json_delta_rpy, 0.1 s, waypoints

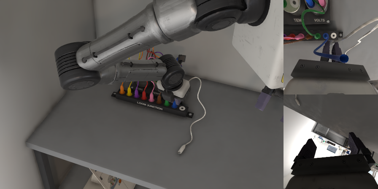R 125 -68 983, -36 61 -71, -31 -79 -52, 94. L 331 167 931, 24 -29 -93, -76 -65 0, 11. Base. Camera -582 568 1827, 71 -22 -66, -29 -96 0

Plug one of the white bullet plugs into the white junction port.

{"right": {"position": {"x": 0.4, "y": 0.4, "z": 1.1}, "rotation": {"roll": -0.1, "pitch": -0.4, "yaw": 0.0}}, "left": {"position": {"x": 6.4, "y": -24.7, "z": -24.9}, "rotation": {"roll": 0.1, "pitch": -0.3, "yaw": 0.5}, "grip": 0.00}, "base": {"forward": 0.1, "left": 0.1, "turn_left": 0.0}}
